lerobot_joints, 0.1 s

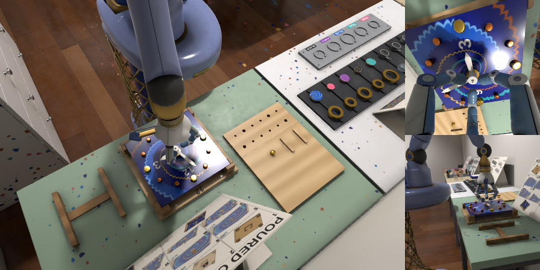R joints 32 31 8 122 -8 27 -155, 407 -165 74, 0 0 -100, -73 69 0, 24, tips 0 -20 133, 17 10 132, -18 10 133. Torso joints 586. Base. Camera 721 -294 715, -41 29 -86, 55 83 1
{"j1.pos": 31.9, "j2.pos": 31.0, "j3.pos": 7.5, "j4.pos": 122.2, "j5.pos": -8.1, "j6.pos": 27.1, "j7.pos": -154.9, "grip.pos": 17, "thumb_x.pos": 0.0, "thumb_y.pos": -20.2, "thumb_z.pos": 132.5, "index_x.pos": 17.3, "index_y.pos": 9.8, "index_z.pos": 132.4, "middle_x.pos": -17.7, "middle_y.pos": 9.9, "middle_z.pos": 132.6, "t1.pos": 585.9, "forward.pos": 0.0, "left.pos": 0.0, "turn_left.pos": 0.0}

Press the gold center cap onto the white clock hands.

{"j1.pos": 25.7, "j2.pos": 29.9, "j3.pos": 7.0, "j4.pos": 120.7, "j5.pos": -6.8, "j6.pos": 29.6, "j7.pos": -146.4, "grip.pos": 17, "thumb_x.pos": 0.0, "thumb_y.pos": -20.6, "thumb_z.pos": 132.3, "index_x.pos": 16.9, "index_y.pos": 9.4, "index_z.pos": 132.5, "middle_x.pos": -17.1, "middle_y.pos": 9.7, "middle_z.pos": 132.8, "t1.pos": 585.8, "forward.pos": 0.0, "left.pos": 0.0, "turn_left.pos": 0.0}
